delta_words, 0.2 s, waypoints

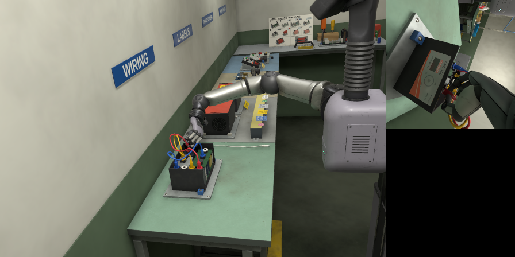R -93 568 1128, -70 63 -34, 47 4 -88, 1, tips 13 29 90, 15 47 92, 6 38 53, -9 36 47. Base. Camera 1523, -5 40 91, 99 12 0

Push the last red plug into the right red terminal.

R up 4 tipaway 0 close 1t504521486i506478480m500500500r500500500
